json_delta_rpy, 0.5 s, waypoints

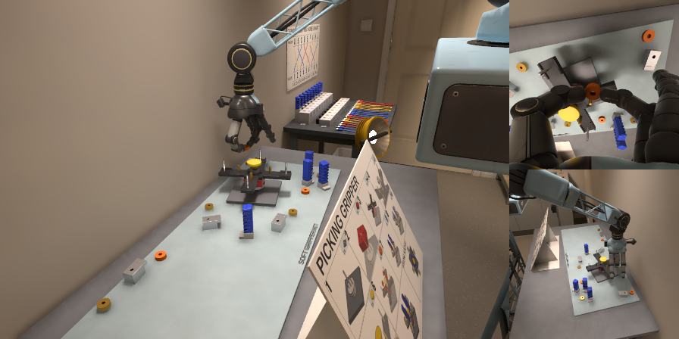R 659 -300 134, 1 0 -100, -13 -99 0, 19, tips 0 -24 158, 30 101 173, 0 18 159, -30 111 168. Camera 173 515 505, 44 -79 -43, -88 -47 -4

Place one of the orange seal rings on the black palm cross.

{"arm": {"position": {"x": -14.8, "y": 66.9, "z": 7.5}, "rotation": {"roll": -0.2, "pitch": 0.1, "yaw": 43.3}, "grip": 0.03, "thumb": {"thumb_x": 0.0, "thumb_y": 2.4, "thumb_z": -1.2}, "index": {"index_x": 0.0, "index_y": -0.3, "index_z": 0.2}, "middle": {"middle_x": 0.0, "middle_y": -4.7, "middle_z": -2.0}, "ring": {"ring_x": 0.0, "ring_y": 0.7, "ring_z": -0.5}}}
